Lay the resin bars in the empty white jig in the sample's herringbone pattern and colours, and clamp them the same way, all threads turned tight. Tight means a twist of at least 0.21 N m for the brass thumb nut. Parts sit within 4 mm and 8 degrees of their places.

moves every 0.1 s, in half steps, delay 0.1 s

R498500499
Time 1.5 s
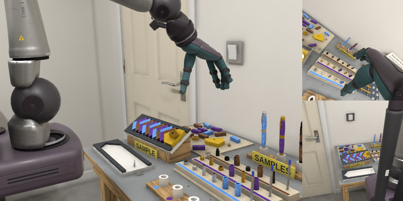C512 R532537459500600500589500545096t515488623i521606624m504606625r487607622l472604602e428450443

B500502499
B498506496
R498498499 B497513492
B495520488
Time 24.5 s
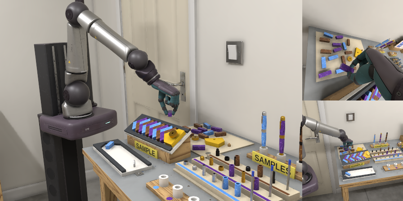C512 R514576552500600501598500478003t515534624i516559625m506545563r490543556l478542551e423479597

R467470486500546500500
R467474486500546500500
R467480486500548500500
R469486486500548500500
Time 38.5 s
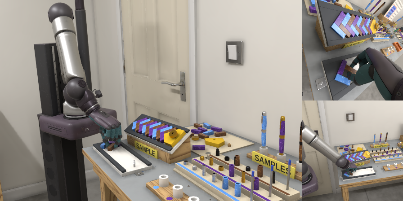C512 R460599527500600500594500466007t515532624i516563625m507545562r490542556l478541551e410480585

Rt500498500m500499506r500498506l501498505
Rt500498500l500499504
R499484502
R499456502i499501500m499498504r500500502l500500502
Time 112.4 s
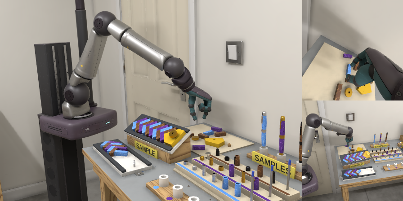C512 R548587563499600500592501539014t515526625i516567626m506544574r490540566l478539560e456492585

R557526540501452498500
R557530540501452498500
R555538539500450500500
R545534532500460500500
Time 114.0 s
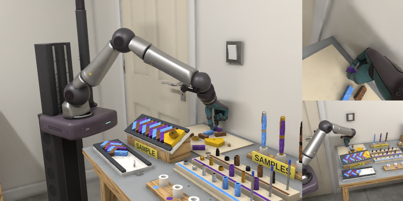C512 R562600572500600500569500572003t515534625i515561626m506544574r490540566l478539560e472508577

Rt500506497i501493497m500500499r500500499l500501499
R498500499t501511496i502489496m500500497r500500497l501500497
Rt501514496i502487496l501501497
R498482499m500500497r500500497e500494511
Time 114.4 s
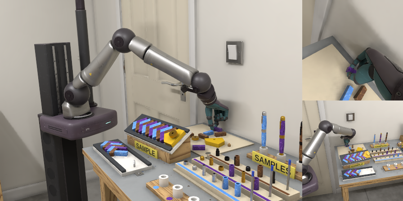C512 R562601572500600500569500572002t515534624i516559625m506544572r490540563l479539557e472508577

R496454498m500500497r500500497l501500498
R484430491500504500500m500500497r500500497l500500498
R463420475500512500500
R435428454500522500500t502513496m500500497r500500497l500500498
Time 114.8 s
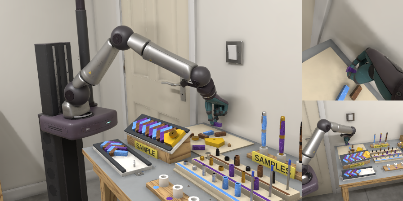C512 R560592571500600500571500571002t515534624i516559626m506544568r490540560l479540555e469503580

R413438438500530500500
R400448428500534500500m500500497r500501497l500501498
R394454423500536500500
R391456420500536500500m500500497l500501498
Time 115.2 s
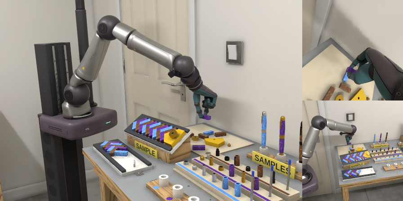C512 R545582559500600500583500556002t515534624i516559626m506544565r491541557l479541552e455492581

R391456420500536500500m500501498r499501499l500501499e427458523
R392456423500536500500
R392456423499536502500
R392458423501536503500m500500499r500502499
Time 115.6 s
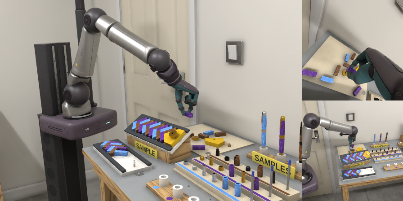C512 R526575546501600500593500537003t515534624i516559626m506545563r490541556l478541551e442485585

R391462420501536503500
R389472419500538500500
R389486419500538500500
R388508421500538500500
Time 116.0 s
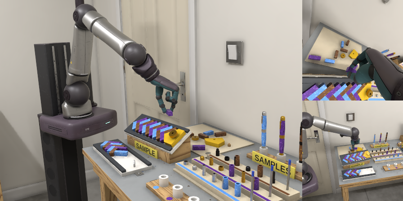C512 R510570533500600500598500518003t515534624i516559626m506545562r490543556l478542551e434483587

R392530423500536500500
R396548424500536500500
R398560428499534502500
R401566431499532502500
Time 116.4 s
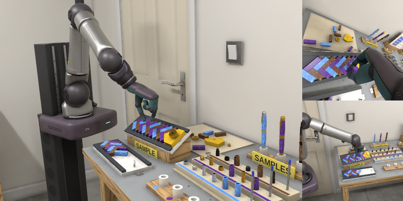C512 R490576518500600501600500494003t515534624i516559626m506545562r490543556l478542551e430482586

R407568433499530502500
R413568438500530500500
R422568444500528500500e511516455
R440554459498520499500
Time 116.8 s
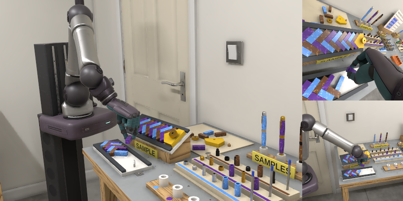C512 R475588507500600501597500476003t515534624i516559626m506545562r490543556l478542551e430484578

R463532475497512501500
hold
hold
hold
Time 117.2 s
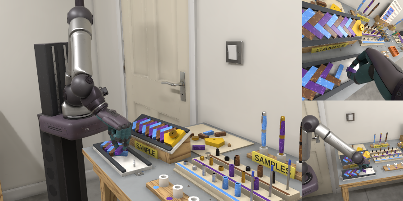C512 R470593504500600500596500471003t515534624i516559626m506545562r490543556l478542551e431485576

hold
hold
hold
R501498503
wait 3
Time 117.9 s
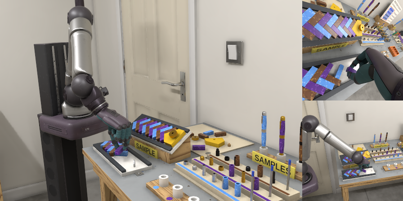C512 R471593504500600500596500471003t515534624i516559626m506545562r490543556l478542551e431485576

hold
R497514501500504500500
R497528503500508500500
R496534509500508500500
R495528515501506498500
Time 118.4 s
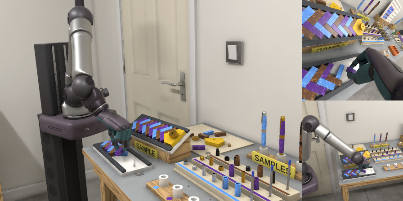C512 R471595504500600500595500468003t515534624i516559626m506545562r490543556l478542551e431486575

R498518525
R501510529
R503502528
R505500524t501510497i501490497
